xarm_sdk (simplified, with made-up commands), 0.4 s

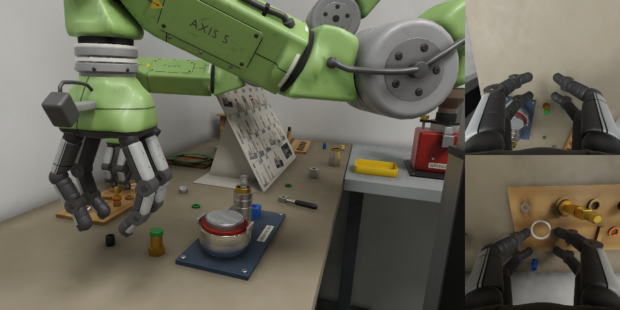R 637 -182 22, 0 0 -100, 21 98 0, 36, tips 18 -26 146, 18 26 146, -18 26 146, -18 -26 146. L 467 271 130, 0 0 -100, 100 -10 0, 32, tips 18 24 146, 18 -24 147, -18 -24 146, -18 24 147. Base. Camera 304 630 287, 9 -97 -22, -99 -10 3
right.set_servo_cartesian([637.0, -181.8, 22.4, 180.0, 0.0, 168.1])
right.set_gripper_position(242)
right.move_thumb(18.2, -26.1, 146.5)
right.move_index(18.4, 25.9, 146.3)
right.move_middle(-18.4, 25.7, 146.3)
right.move_ring(-18.4, -25.7, 146.2)
left.set_servo_cartesian([467.1, 271.1, 129.6, -179.9, 0.1, 84.3])
left.set_gripper_position(215)
left.move_thumb(18.4, 24.0, 146.5)
left.move_index(18.4, -23.8, 146.5)
left.move_middle(-18.4, -23.6, 146.4)
left.move_ring(-18.4, 23.5, 146.8)
base.move(0.0, 0.0, 0.0)

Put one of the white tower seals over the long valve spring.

right.set_servo_cartesian([636.7, -182.2, 21.5, 180.0, -0.1, 168.1])
right.set_gripper_position(120)
right.move_thumb(18.2, -16.8, 145.0)
right.move_index(18.4, 14.3, 144.1)
right.move_middle(-18.4, 14.0, 144.1)
right.move_ring(-18.4, -14.1, 144.0)
left.set_servo_cartesian([467.3, 271.0, 129.7, -179.9, 0.1, 84.3])
left.move_thumb(18.6, 24.7, 146.8)
left.move_index(18.4, -23.9, 147.2)
left.move_middle(-18.4, -23.6, 146.7)
left.move_ring(-18.4, 23.8, 146.8)
base.move(0.1, -0.1, 0.0)
